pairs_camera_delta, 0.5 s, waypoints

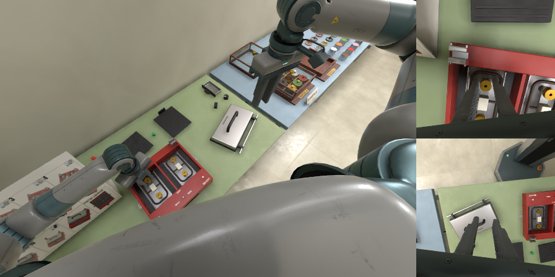R 171 -124 525, 0 49 87, -87 43 -24, 30. L -276 186 723, 0 49 87, 50 -76 42, 30. Base. Camera 779, 0 -49 -87

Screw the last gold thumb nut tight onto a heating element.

R: position x=+0 y=+0 z=+0 | L: position x=+0 y=+1 z=+1 rotation rx=+0.3 ry=-1.2 rz=-1.9 grip=-15 | base forward=+0 left=+0 turn_left=+0.0
